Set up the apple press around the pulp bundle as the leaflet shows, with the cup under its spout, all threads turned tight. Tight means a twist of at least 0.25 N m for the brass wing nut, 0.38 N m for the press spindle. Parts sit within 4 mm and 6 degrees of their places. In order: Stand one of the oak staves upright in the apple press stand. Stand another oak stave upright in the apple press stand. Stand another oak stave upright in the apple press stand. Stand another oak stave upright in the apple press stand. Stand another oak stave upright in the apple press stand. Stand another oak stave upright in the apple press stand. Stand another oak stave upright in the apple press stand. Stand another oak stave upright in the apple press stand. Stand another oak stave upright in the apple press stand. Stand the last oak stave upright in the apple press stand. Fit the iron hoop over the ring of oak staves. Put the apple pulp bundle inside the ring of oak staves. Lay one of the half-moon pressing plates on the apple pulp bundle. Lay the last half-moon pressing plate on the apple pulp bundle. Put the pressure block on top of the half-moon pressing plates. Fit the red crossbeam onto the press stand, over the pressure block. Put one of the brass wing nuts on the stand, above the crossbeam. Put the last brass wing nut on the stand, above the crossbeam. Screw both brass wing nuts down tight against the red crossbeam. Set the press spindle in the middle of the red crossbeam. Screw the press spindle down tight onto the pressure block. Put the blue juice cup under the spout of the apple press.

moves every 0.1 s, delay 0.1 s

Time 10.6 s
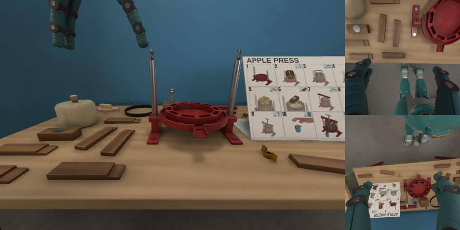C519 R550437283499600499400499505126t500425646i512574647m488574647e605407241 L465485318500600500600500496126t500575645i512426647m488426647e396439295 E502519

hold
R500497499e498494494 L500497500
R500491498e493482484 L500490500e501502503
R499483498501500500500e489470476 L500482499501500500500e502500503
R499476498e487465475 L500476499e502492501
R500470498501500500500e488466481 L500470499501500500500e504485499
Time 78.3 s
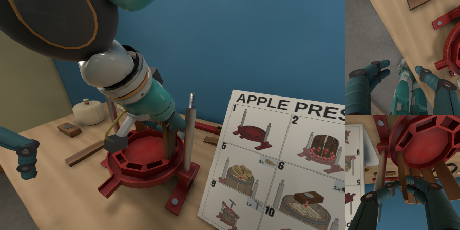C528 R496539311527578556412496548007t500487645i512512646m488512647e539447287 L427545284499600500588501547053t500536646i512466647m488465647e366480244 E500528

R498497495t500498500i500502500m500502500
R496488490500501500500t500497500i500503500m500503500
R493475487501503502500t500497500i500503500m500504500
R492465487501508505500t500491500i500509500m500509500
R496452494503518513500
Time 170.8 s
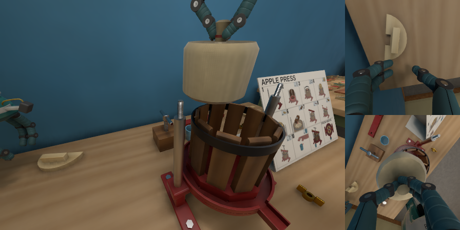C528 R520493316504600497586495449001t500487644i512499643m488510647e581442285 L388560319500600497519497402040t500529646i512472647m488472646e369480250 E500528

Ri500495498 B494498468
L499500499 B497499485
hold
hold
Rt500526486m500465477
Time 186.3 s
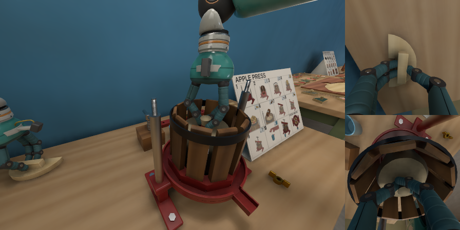C528 R519538316498598480586492450000t500488643i512493640m488511648e582469287 L387575319500600496520496402013t500515644i512485646m488484646e373487254 E500528

R508502504
R508503503 Lt500472484m500525488
R507505502
hold
R505506502
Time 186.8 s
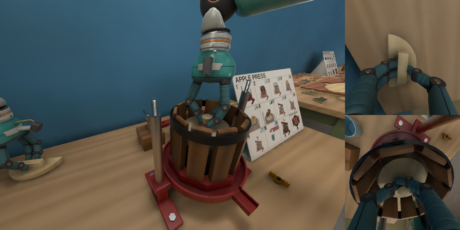C528 R519538317497598480586492450000t500487644i512493640m488511648e582469287 L387575319500600496521496402013t500515644i512485646m488484646e373487254 E500528

R505506501
R504507501
R505507501
R506508501
R508509502
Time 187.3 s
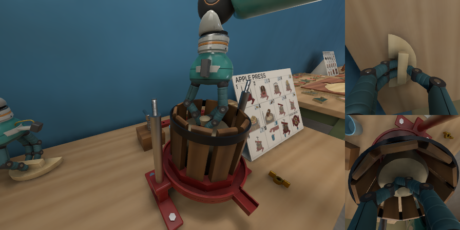C528 R518539316498598480586492450000t500487644i512493640m488511648e582469287 L387575319500600496521496402013t500515644i512485646m488484646e373488254 E500528

hold
Rt500527484m500470484
hold
hold
R510503504
R510499504
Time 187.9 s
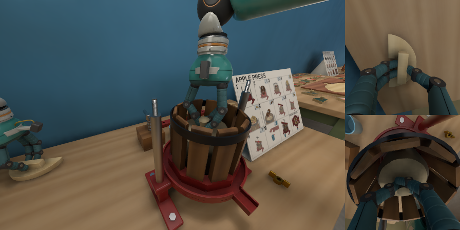C528 R518539316497598480587492450000t500488643i512493640m488511648e582470287 L387575319500600496520496402013t500515644i512485646m488484646e374488254 E500528

R508496503
R506495502
R505493501
R503491500 L500499500
R499492499
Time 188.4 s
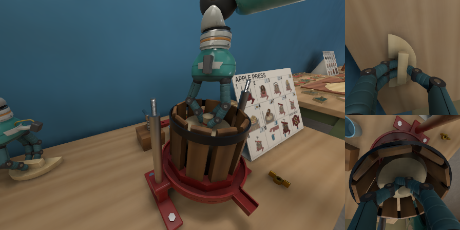C528 R520537316498598480586491450000t500488643i512493640m488512648e582468287 L387575319500600496520496402013t500515644i512485646m488484646e373487254 E500528

R497493498
R497495497
R498497497
hold
hold
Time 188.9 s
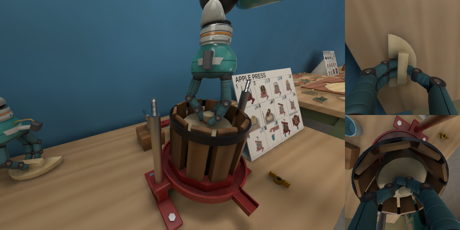C528 R519535315499598480586491450000t500488643i512493640m488512649e582467287 L387575319500600496521496402013t500515644i512485646m488484646e373487254 E500528

hold
R500497501499500501500t500526485i500491494m500468482
R501496502498500503500
R501496502498500503500
R501496501498500503500
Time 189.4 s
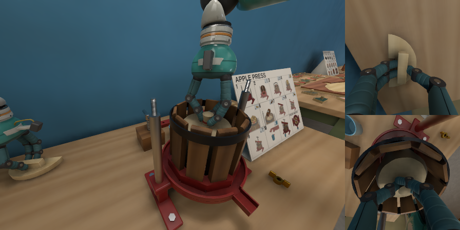C528 R519535316497598479586492450000t500488643i512493640m488512649e583468287 L387575319500600496521496402013t500515644i512485646m488484646e373487254 E500528

R501497501498500503500
R502497502498500503500
hold
hold
hold
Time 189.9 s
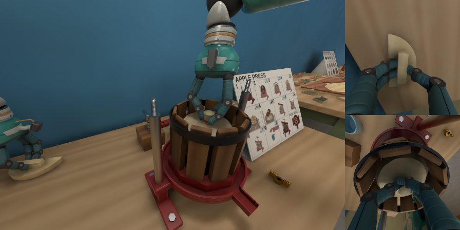C528 R520535317492597476587495450000t500488643i512493640m488512649e584469286 L387575319500600496521496402013t500515644i512485646m488484646e373487254 E500528

R500501499
R500505500
R500507500
R500505500
R500504500
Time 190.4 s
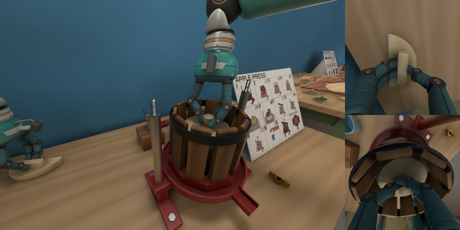C528 R520538316492597475587495450000t500488643i512493640m488512649e584471286 L387575319500600496520496402013t500515644i512485646m488484646e373487254 E500528

R500503500
R500501500
R501500500
R502500501
R503501501
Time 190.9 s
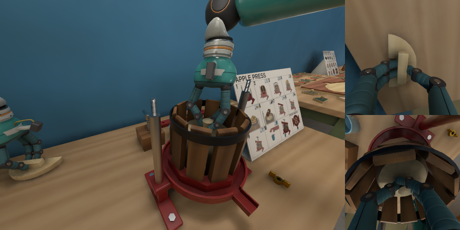C528 R520541317492597476587495450000t500488643i512493640m488512649e584472286 L387575319500600496521496402013t500515644i512485646m488484646e373487254 E500528

R502501500
hold
hold
R502502499t500520490i500493496m500475488
R502502499500499500500t500507497i500498499m500491497
